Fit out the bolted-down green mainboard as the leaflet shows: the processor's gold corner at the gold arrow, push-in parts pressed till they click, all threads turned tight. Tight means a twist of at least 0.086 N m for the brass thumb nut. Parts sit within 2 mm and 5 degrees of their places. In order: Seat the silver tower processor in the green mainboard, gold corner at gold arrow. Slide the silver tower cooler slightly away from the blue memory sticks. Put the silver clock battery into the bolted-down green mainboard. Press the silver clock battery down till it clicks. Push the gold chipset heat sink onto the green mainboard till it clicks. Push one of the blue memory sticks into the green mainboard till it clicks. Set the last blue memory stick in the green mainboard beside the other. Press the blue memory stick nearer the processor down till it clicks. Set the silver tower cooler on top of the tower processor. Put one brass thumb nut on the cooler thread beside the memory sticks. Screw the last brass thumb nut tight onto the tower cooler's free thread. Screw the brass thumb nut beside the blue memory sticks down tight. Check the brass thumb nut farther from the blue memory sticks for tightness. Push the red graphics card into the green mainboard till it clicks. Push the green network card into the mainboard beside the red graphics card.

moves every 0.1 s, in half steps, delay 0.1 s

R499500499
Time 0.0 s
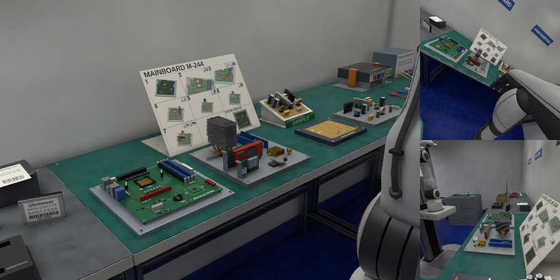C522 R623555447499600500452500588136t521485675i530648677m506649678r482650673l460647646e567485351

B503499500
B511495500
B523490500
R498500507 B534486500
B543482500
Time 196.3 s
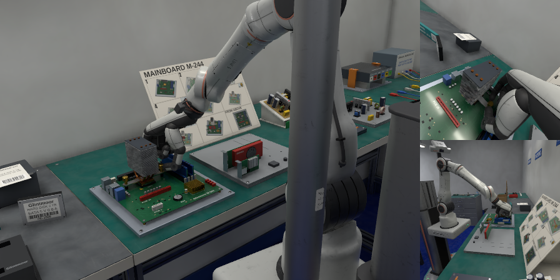C522 R463629511489598482415500553008t525546654i525588657m509561606r486557594l470556584e545512434

hold
Rt500505500i500495500
hold
R501498499i501495500
Rt500498500i501495500
Ri501495500
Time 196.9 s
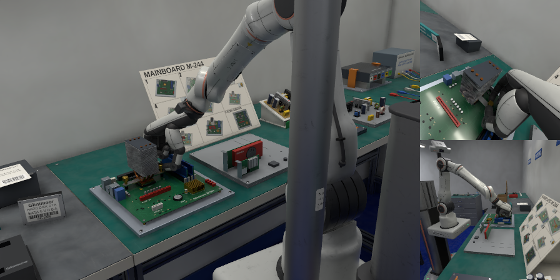C522 R463629511489598482415500553002t524548655i526582657m509561606r486557594l470556584e545512433

Rt500503498i500497498
Rt502514494i502488492m500500496r500500497l501500497
Rt503523489i504481487m500499495r500500496
R501496499499510501500t504525488i505477486r500500496l501501496
R504496499499534501500t503525488i505477486m500500495r500500496l501501496
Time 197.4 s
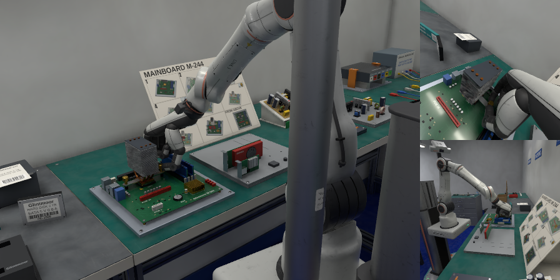C522 R463629511488598482417500555000t524550653i526580655m509561601r486557590l470556581e546512433

R504496499500546500500m500500495r500500496
R504496499501538499500m500500496r500501496l500501497
R503496500501530499500t506524488m500500496r500501496l500501497
R503496500501528499500m500500496r500501496l500501497
R506496500500528500500m500500496r499501496l500501497
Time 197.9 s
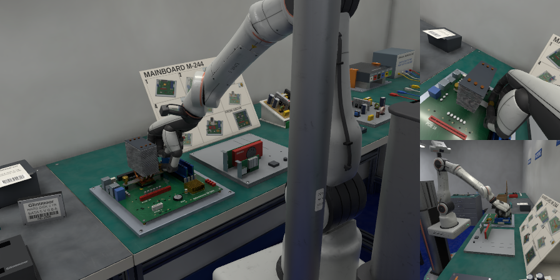C522 R463629510483598487440501580000t521551653i526580656m509561594r486558584l470558576e549510425

R504496502500526500500m500501497r499501497l500501497
R503496500500522500500
R504496499500522500500t508524487m500502498r500502498l500501498
R504498499500522500500
R503496500501520499500
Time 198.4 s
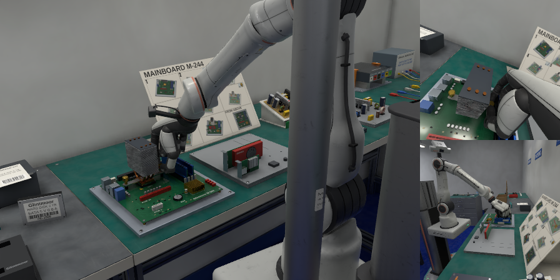C522 R463629510480598491459500591000t520551653i526580656m509563590r486560580l469559572e550510423

R504496499500520500500
R503496500500520500500
R504496502
hold
R504496502500502500500
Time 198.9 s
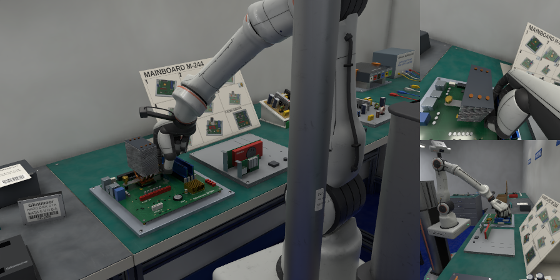C522 R463629511480598493470500595000t520551653i526580656m509563590r486560580l469560572e550510422

Rt510524488m500501499r499501499
hold
hold
Rt506516492i503484491
Rt501504498i500496498
Rt500499500i500501500
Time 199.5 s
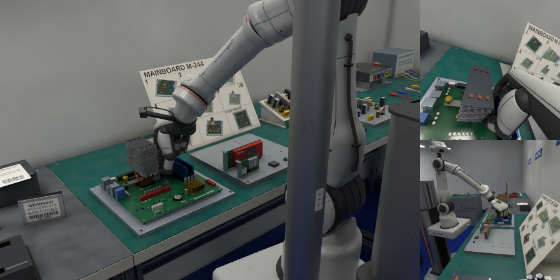C522 R463629511480598494470500595001t520550654i526580657m509564589r485561579l469560572e551510422

Rt500499500
Rt501499499i500502499
Rt501499499i500502499
Rt501496500i499506500m500499504r500499502l500499502
Rt503495501m500498510r501497508l502496504
Rt503497501m500497511r501497509l501498506
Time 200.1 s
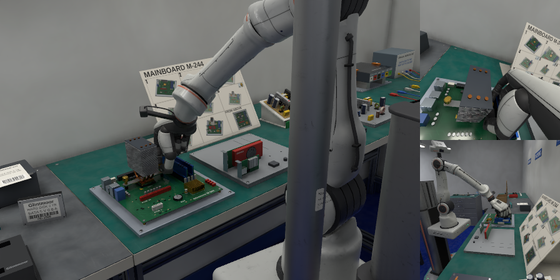C522 R463628511480598494471500596006t521547653i526585656m509564590r485560580l469559572e551510422

Rt503501501m499499510r500497506l501497506
Rm500500503r500500506l500499508
Rm500500503
Rm500500503r500500503l501500503
Rr500500502l501500501
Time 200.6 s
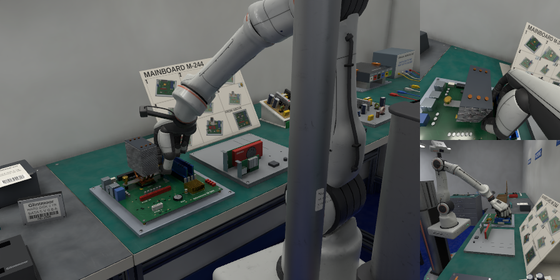C522 R463628511480598493471500596008t524545655i525589657m509561603r486557592l469555584e551510422

hold
Rm500501501l500500501
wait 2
R501472499t500498500i500501500
R501444499
R501418499
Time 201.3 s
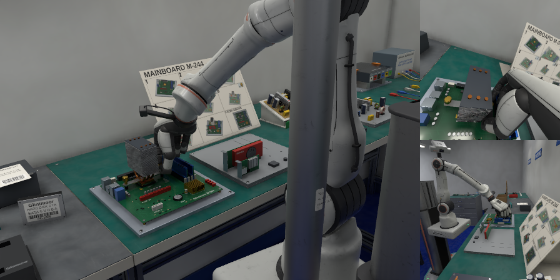C522 R463625511479598494471500596010t524544655i525589657m509562605r486557593l470555585e553510419

R500408500499502499500
R497402497497510497500
R493408493496520496500
R488442490496536493500
R484474488496548490500
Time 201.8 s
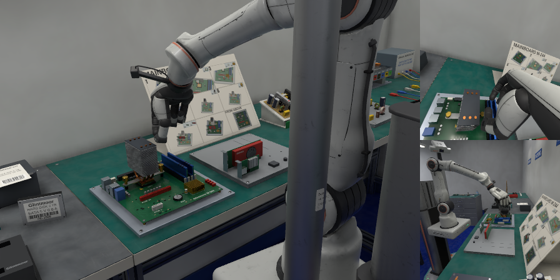C522 R462601510480598494482502598011t524544655i525590657m509562605r486557593l470555585e558510414

R479494486496556490500
R479496486496558490500
R479498484496560490500
R479500484499560490500
R479500484499562490500
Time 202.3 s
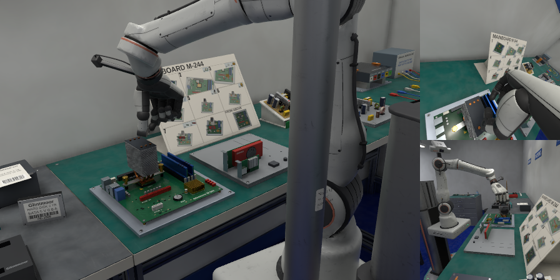C522 R458599506487599500535505593011t524544655i525590657m509562605r486557593l470555585e544511424

R479500486499562493500
R479502486499560493500
R481502485502560493500
R479500484502560493500
R482500484502562496500
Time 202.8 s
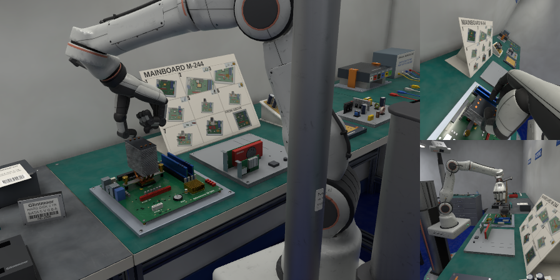C522 R452599501495600506581500559011t524543655i525590657m509562605r486557593l470555585e522517433

R482502484503562497500
R481502485504560496500
R481500485506560497500
R484502485507560502500
R485502484510560505500
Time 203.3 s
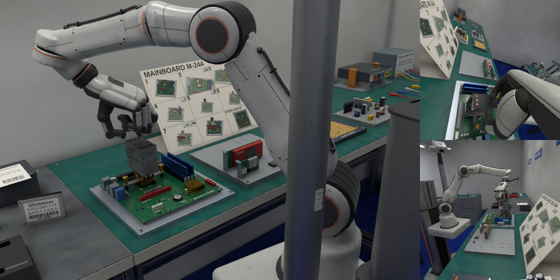C522 R447598497502599512600497505011t524543655i525590657m509562605r486557593l470555585e505528441

R485500484511560509500
R484510485511558509500
R485524484510558507500
R489554488504542502500
R496580496500522497500
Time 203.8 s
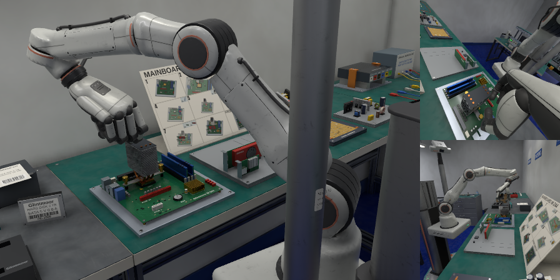C522 R442602493505598520588505453011t524543655i525590657m509562605r486557593l470555585e499535446

R499586501497508494500
R500576500496502496500
R503560500497500497500
R503542500
R501524499
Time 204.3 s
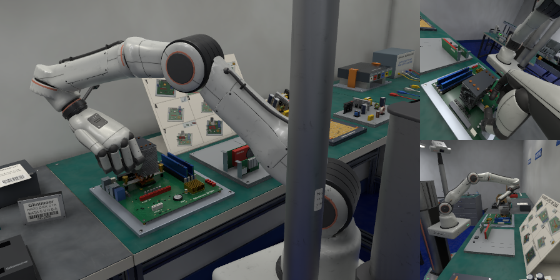C522 R442622493512598518585499447011t524543655i525590657m509562605r486557593l470555585e494541449

R501508499
hold
hold
hold
R503508500
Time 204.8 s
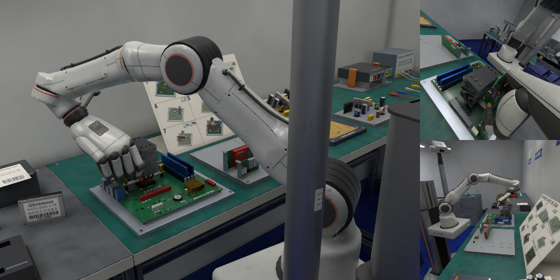C522 R442625493511598517585500447011t524543655i525590657m509562605r486557593l470555585e494541449

R504516499
R504518499
R503512500
hold
hold
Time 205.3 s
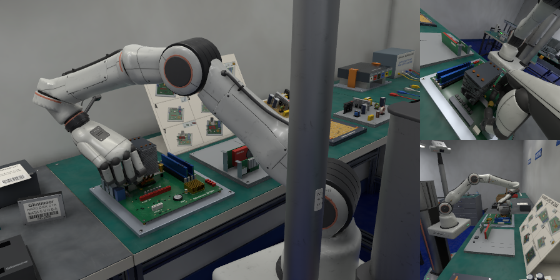C522 R442629493511598518585500447011t524543655i525590657m509562605r486557593l470555585e493542449

hold
Rt500506500i500495500
hold
Ri500494500
Rt500503500i501494500
Rt500497500i501494500
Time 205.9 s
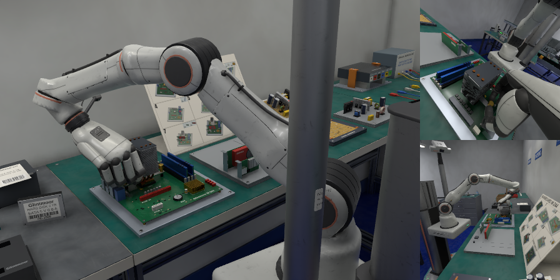C522 R442629493511598517585500447003t524549655i525584657m509562605r486557593l470555585e493542449

Rt500498499i500499499
Rt501508495i501491494m500500498r499500498l500501498
Rt503519491i504482489m500499495r500500496l501500496
Rt503524488i505476485r500500496l501501496
Rm500500495r500500496l501501496
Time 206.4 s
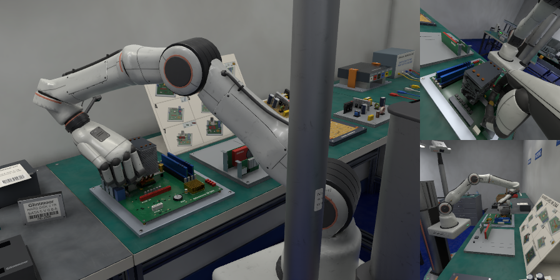C522 R442629493511598517585500447000t525551653i529580656m509561601r486557590l470556581e493542449

R503496500500514503500t503523488i502476485m500500495r500500496l501501496
R501496499500538503500t503520491i503479488r500501496
R501496499500556500500t503516493i503483491m500500496r500501496l500501497
R500498500500562500500m500500496r500501496l500501497
R500498500499564501500t505519491i501481488m500500496r499501496l500501497
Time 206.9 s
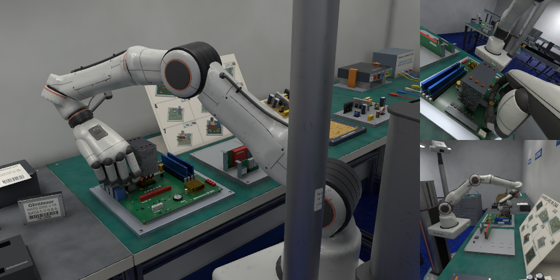C522 R442629493516598514565500424000t522551653i531580657m509562595r486558584l470557576e493545453

R503496500499562501500t506521490i497480487m500501496r499501497l500501497
R503496500499550501500t507523488i498477484r499502498
R499496496500524503500i502477485m500502498r500502498l500501498
hold
Rt510523489m500501499r500502499
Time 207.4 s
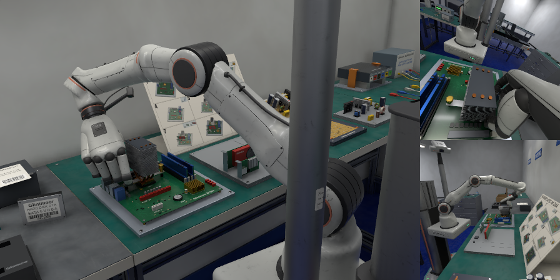C522 R443629493520598506529500404000t520552652i527579656m509564590r486560580l469559572e497546460

hold
hold
R501498499
hold
hold
Rt511523488i504478486
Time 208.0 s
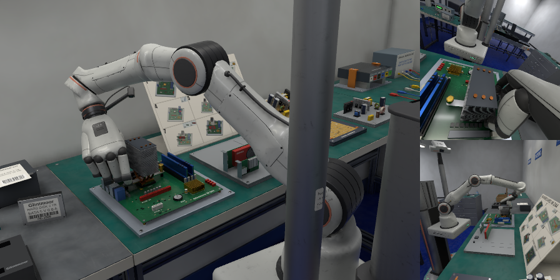C522 R443629493520598506530500405000t520552653i527579656m509564589r486561579l469559572e497545460

R501498499
hold
R501498499
Rt503520490
Rt501519490i504478487
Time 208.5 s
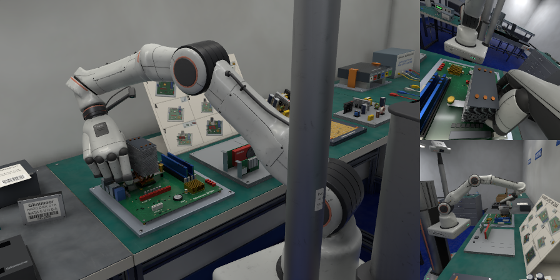C522 R443629493520598506530500405000t529557652i527577655m509564589r486561579l469559572e497545460

hold
Rt500511495i502486493
R493494495t500502499i500498499
R489494494t500499500i500501500
Rt500499499i500501499r501500500l499500500
Rt499498499i500501499
Rt499497499i500501499
